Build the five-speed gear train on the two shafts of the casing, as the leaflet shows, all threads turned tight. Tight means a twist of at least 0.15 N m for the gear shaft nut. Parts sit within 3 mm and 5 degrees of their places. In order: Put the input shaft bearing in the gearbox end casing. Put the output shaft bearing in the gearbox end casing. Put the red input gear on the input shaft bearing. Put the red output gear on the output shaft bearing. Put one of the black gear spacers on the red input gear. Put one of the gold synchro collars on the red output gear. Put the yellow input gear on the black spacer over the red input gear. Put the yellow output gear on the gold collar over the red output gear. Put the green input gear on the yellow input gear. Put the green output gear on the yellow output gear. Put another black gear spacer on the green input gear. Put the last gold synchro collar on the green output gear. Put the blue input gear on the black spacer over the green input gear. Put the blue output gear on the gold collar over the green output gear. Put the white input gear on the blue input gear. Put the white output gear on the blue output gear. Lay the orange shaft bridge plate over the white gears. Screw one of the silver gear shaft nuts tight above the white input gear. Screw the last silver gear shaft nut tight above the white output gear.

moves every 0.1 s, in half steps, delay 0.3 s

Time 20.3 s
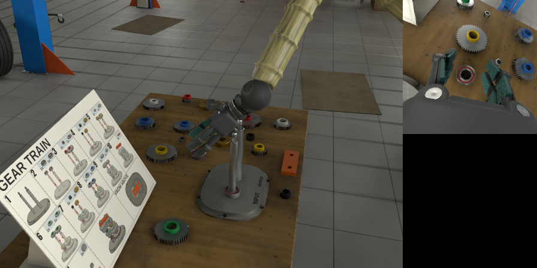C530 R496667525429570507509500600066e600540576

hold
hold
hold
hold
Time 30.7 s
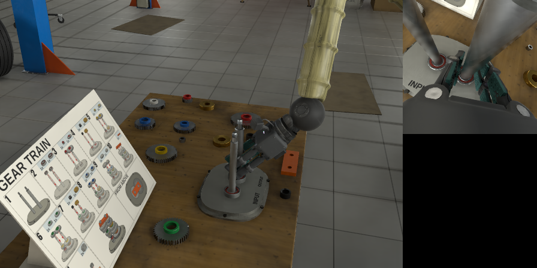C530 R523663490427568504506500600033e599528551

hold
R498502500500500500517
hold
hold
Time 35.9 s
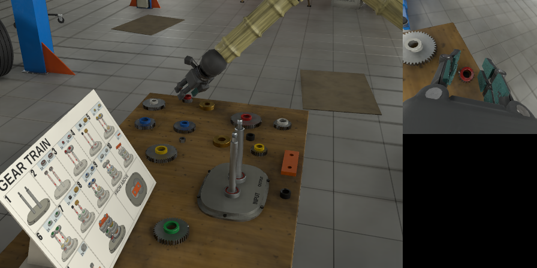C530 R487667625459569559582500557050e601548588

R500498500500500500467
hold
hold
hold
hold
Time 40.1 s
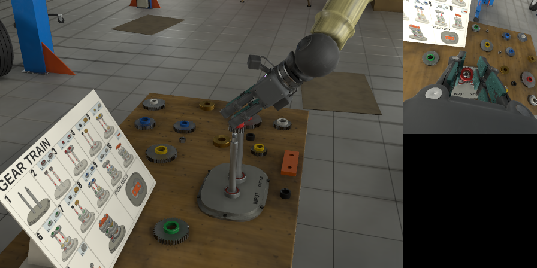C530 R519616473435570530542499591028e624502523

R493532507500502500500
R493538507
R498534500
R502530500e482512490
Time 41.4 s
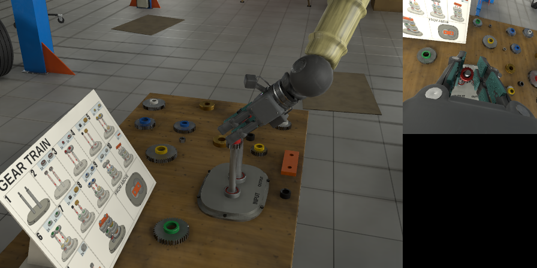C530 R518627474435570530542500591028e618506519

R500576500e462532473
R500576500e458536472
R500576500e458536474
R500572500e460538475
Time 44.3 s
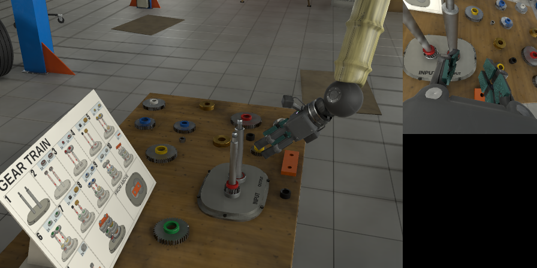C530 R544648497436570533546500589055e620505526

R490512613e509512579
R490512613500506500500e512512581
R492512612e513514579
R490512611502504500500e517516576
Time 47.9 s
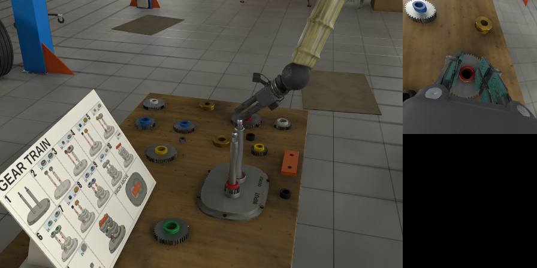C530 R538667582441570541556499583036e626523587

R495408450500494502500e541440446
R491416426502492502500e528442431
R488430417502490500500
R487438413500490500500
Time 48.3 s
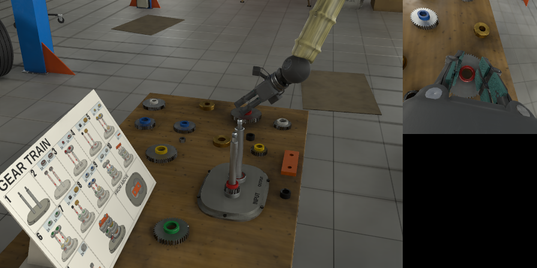C530 R538659581441570540556500583036e631517584

R487436411500488502500
R489438411500488502500
R487438411500488500500
R487438411500488500500e527468423
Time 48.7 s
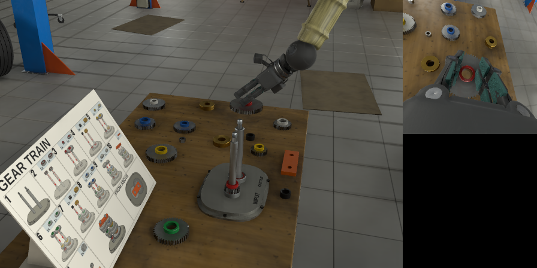C530 R535644565438570536550500587036e636505568

R487436411500490502500
R489438411500490502500
R489440411500490500500
R489446409500490500500e526480426
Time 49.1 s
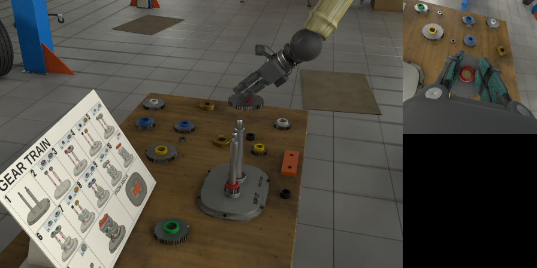C530 R532632546435570531543500590036e641497551

R487450407500490500500
R486456405500488500500
R486464401500486502500e508496454
R485476399500486502500e495502464
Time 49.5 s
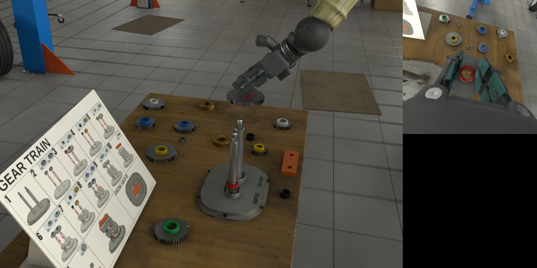C530 R530620526433570526536500593036e647492533

R485488399498486500500e487506464
R487504411498488500500e481510464
R489512427500488502500e475512467
R493510454e481510481
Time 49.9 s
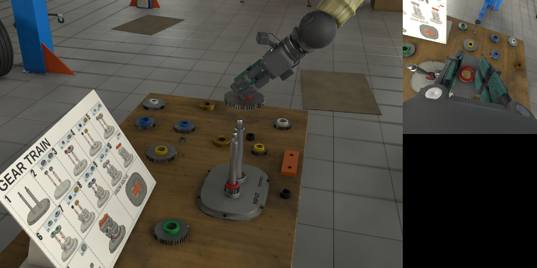C530 R526613505431570520527499596036e648490522

R500504484500496500500e493504493
hold
hold
hold
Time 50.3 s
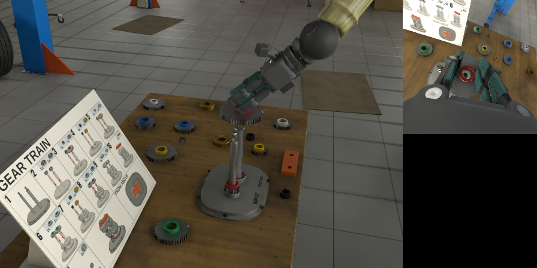C530 R523616490429569515520500598036e644492515

hold
R500512502500502500500
R499528504
R496534503
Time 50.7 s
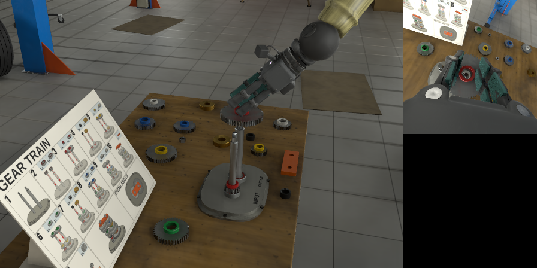C530 R523616490429570514519500598036e644492515

R500530500
R504526499
R504520499
R502512500
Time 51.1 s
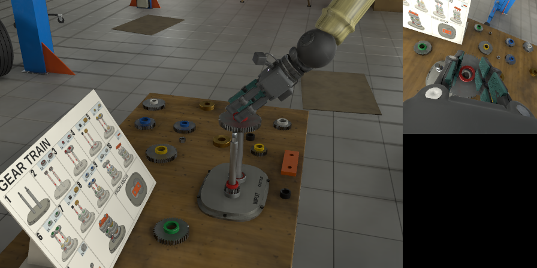C530 R522622490430570515520500598036e640494513

hold
hold
hold
hold
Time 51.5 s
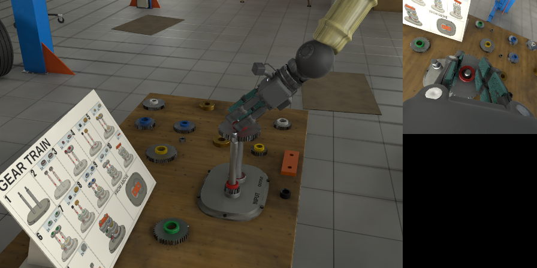C530 R522627490430570514520500598036e635496513

hold
R502522500e476512514
R502550500
R502570500
R502572500
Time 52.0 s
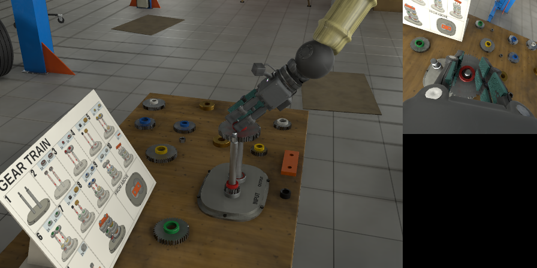C530 R522627490430570515520500598036e635496513

R504572499
R502574500
R502568500
R504558499
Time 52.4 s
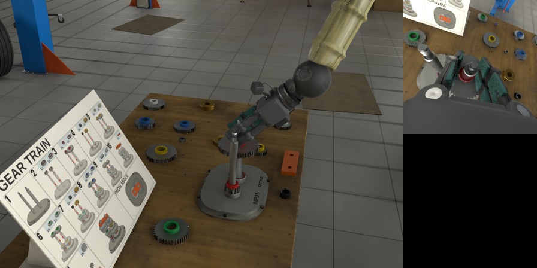C530 R522640490429569515520500598036e623503517

R504542499e460534514
R502526500e473524512
R502510500e489510506
R504500499e500502500
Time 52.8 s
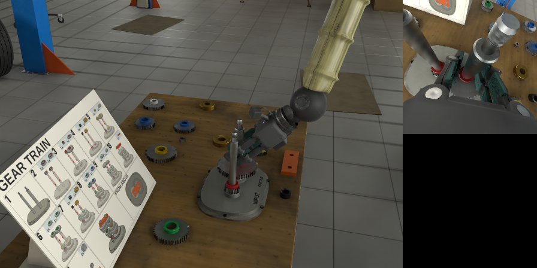C530 R522656490429569515520500598036e610512520

hold
hold
R502502500498500498514
hold
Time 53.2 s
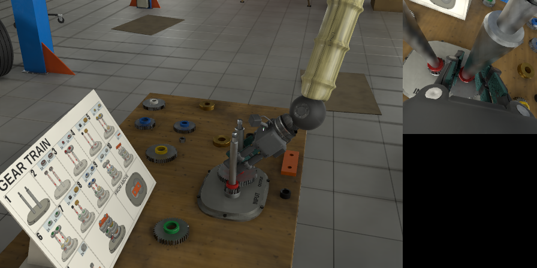C530 R522660490429569515520499598036e606515521

hold
hold
R504498499
R522480497
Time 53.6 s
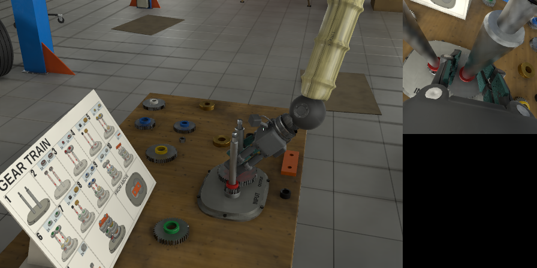C530 R523660490430570514520500598050e607515522

R545460489
R570450478500502502500
R586460469
R587494459500506500500
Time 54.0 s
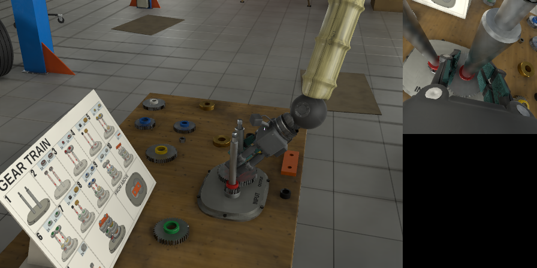C530 R524659490430570514520500598050e608513522

R584526453500508498500
R570540455502506498500
R555536464502504500500e485516454
R533520479500504500500e488510475
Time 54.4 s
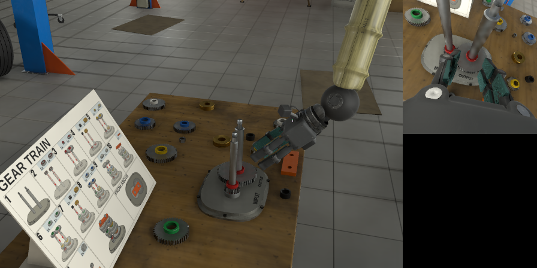C530 R541651484429569515522501598050e619505516

hold
hold
hold
R498526498500500500496
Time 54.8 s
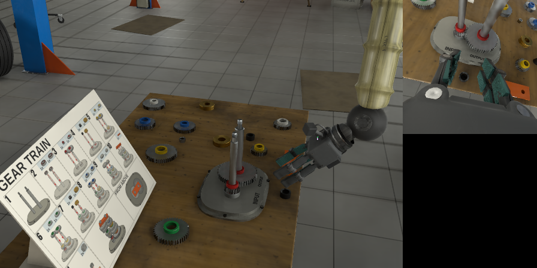C530 R553658476430569519526500597050e617508506

R498550498
R498558498
R500546500
R502526502
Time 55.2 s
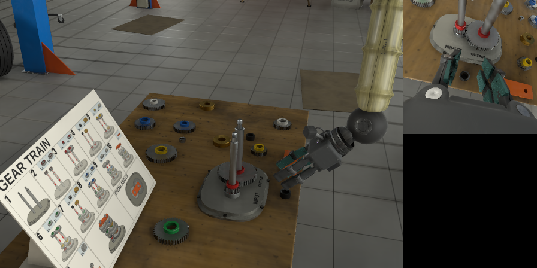C530 R553662476430569519526500597046e615509506

hold
hold
R500500500500500500469
hold
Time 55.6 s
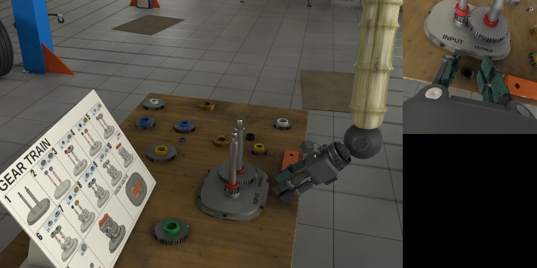C530 R553670476430569519526500597046e607516503

hold
hold
R500496500
R500472500
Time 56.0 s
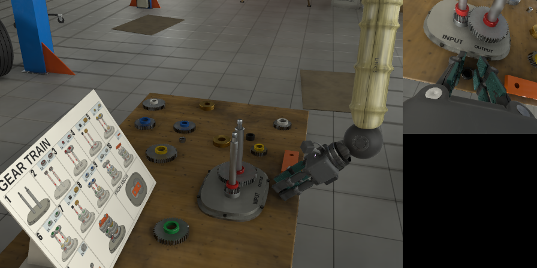C530 R553670476430569519526500597027e607516503

R498442500e548458521
R492418497
R483404496
R473400492
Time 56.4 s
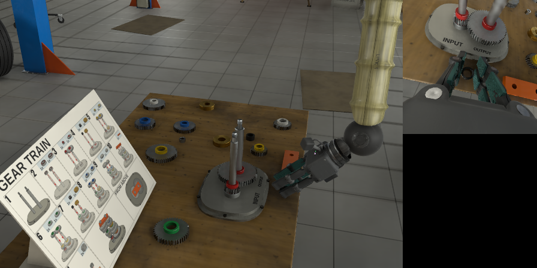C530 R553666476430569519526500597027e609514503

R468402490e577452515
R460406492
R455406494
R449410493e543478520
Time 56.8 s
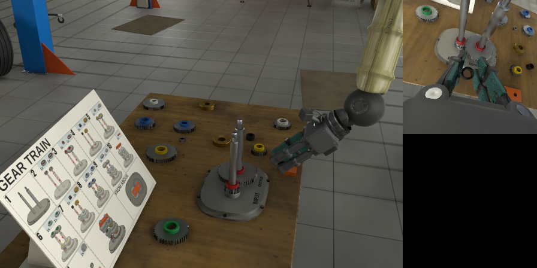C530 R549646475430569519526500597027e626502507

R440418492
R424436495
R417454496
R421478497e460518514
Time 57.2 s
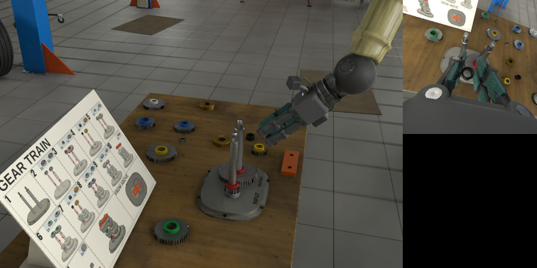C530 R538626474431570519526500597027e638495511

R433498500
R462506500
R490502497500498502500
hold
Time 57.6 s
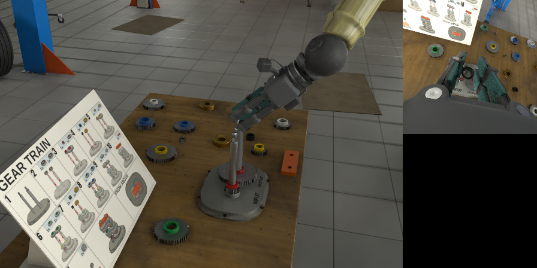C530 R521618473431570519526500596027e634497515

hold
R498520502
R498538502
R498542502
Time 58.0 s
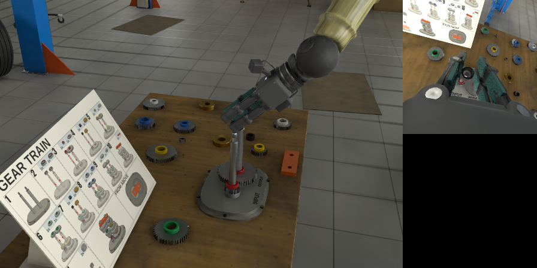C530 R519619473430569518525500597027e631498514

R500534500e478512491
R502532500
R502528500
R502518500
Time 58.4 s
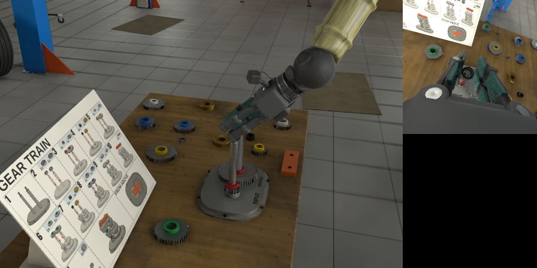C530 R518626473430569519526500597027e628500511

hold
hold
R502528500
R502560500
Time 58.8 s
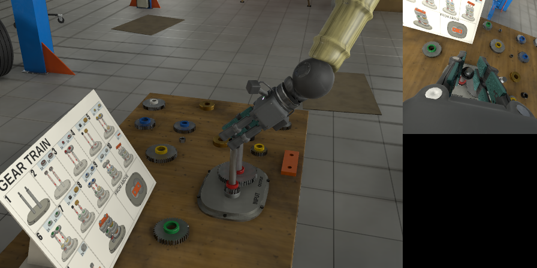C530 R518631473430569519525500597027e625502510

R500580500e451536485
R500582500e444542490
R502578500e446542490
R502570500e452540491
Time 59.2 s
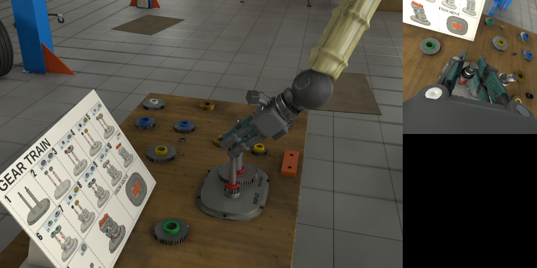C530 R518639473430569518525500597027e621505507

R502554500e463532495
R500536500
R500516500
R502506500
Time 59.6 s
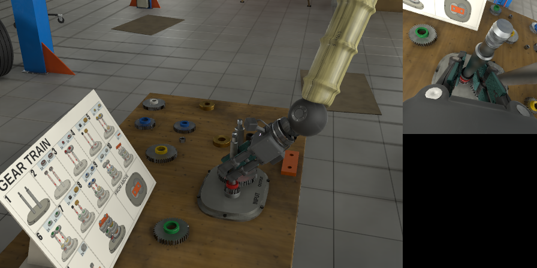C530 R518655473430569518525500597027e610513505

hold
hold
R502506500500500498539
hold
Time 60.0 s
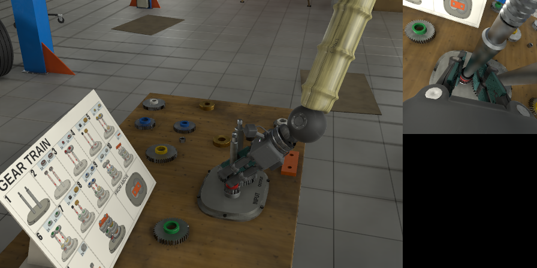C530 R518657473430569519525500597027e607516505

hold
hold
R500498500
hold
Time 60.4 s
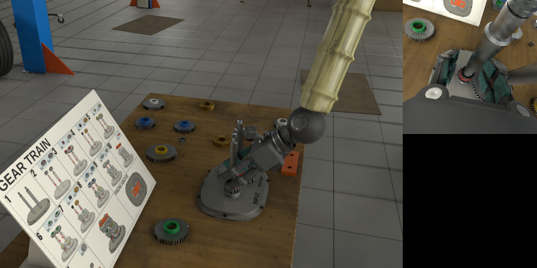C530 R518659473430569519525500597065e606516505

R512488496
R531468491
R556448494
R571440504500502500500e568446512
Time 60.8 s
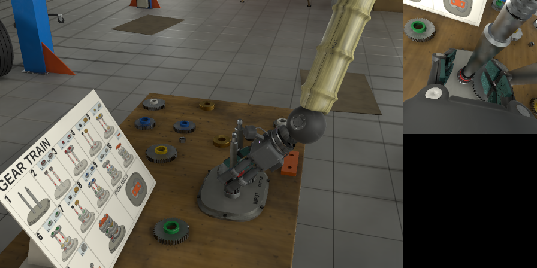C530 R518658474431570518525500597066e606516505

R573454532500504500500e563450529
R564480564500506500500e543466544
R549500590500508498500e524480557
R539506601500510498500e514486569
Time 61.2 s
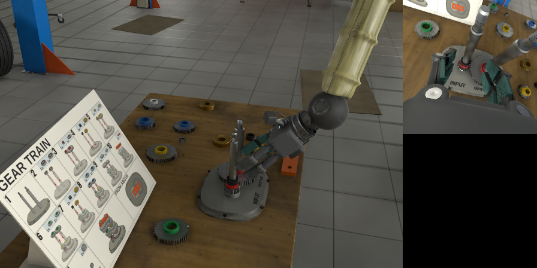C530 R531647474430569519526500597066e617508505

R527508605500510500500
R517510605502508500500
R506510608502508500500
R495508608500508500500e501508579
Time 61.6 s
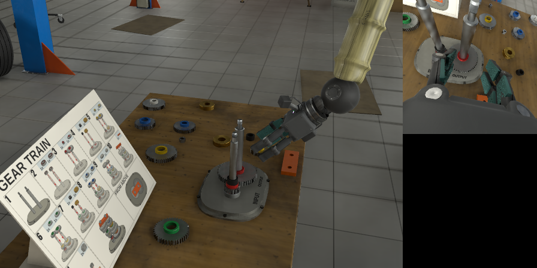C530 R541647493432570522531500595066e624502518

R487510609500508500500e499512579
R479510608502508500500e498514573
R472508603502508500500e498514567
R468508600500508500500
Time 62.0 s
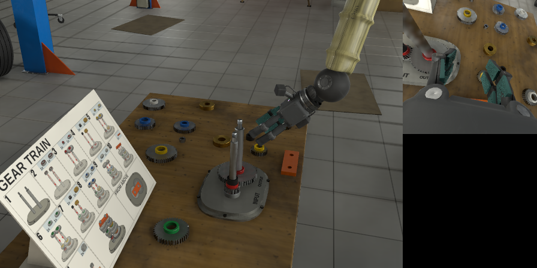C530 R542649516433570526536501593066e624503534

R462508600500508500500
R458508601502508500500
R459508597502508500500
R459508597500508502500
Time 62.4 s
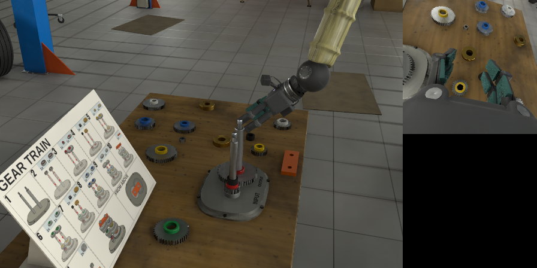C530 R535651538435570529542501591066e624506550

R460508599500508502500
R458508599500508500500
R457508595502508500500
R459508597502508502500e489526538
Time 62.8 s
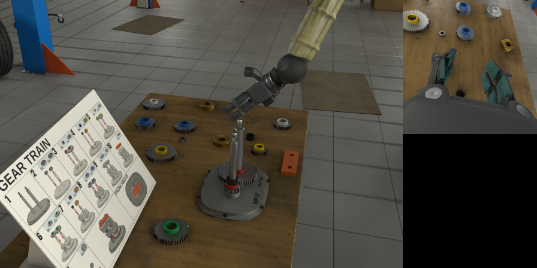C530 R527653560437570533547500588066e623510561

R460508599500506502500e490528540
R460508599500506500500e486526532
R459506597500508500500
R459506593500508500500
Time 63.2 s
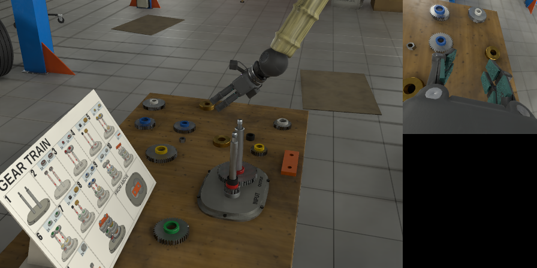C530 R517655581438570537551500586066e620515568

R462506588502506502500
R469506577502506502500
R477504552
R491500522500502500500
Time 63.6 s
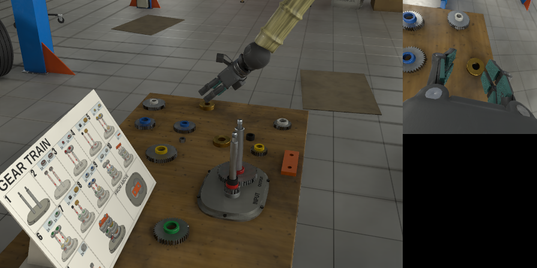C530 R509657602441570540556500583066e617521574

hold
hold
hold
hold
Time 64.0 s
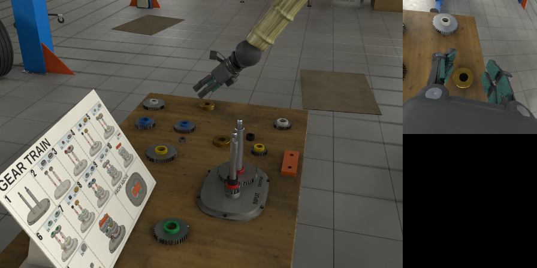C530 R505658612442570541558500582066e613525575

R499516496500500500508
R499534496
R500542498
R500542500
